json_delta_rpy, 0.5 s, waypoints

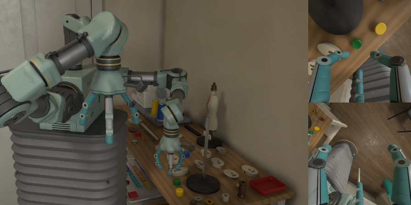R 278 -420 397, 0 0 -100, -71 -71 0, 142, tips 0 -82 147, 71 41 147, -71 41 147. L 411 -14 65, -1 1 -100, 14 -99 -1, 59, tips 0 37 146, 33 -19 146, -33 -19 146. Base. Camera 483 -1160 696, -12 95 -29, 99 13 3

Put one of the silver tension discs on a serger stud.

{"right": {"position": {"x": 0.0, "y": -0.1, "z": 0.0}, "index": {"index_x": -0.1, "index_y": 0.0, "index_z": 0.0}}, "left": {"position": {"x": 123.2, "y": -105.3, "z": -15.8}, "rotation": {"roll": -0.5, "pitch": 0.0, "yaw": -2.8}, "grip": 0.41, "thumb": {"thumb_x": 0.0, "thumb_y": 0.1, "thumb_z": 0.0}, "index": {"index_x": 0.0, "index_y": -0.1, "index_z": -0.1}, "middle": {"middle_x": 0.3, "middle_y": 0.3, "middle_z": -0.1}}, "base": {"forward": 0.1, "left": -0.2, "turn_left": 0.0}}
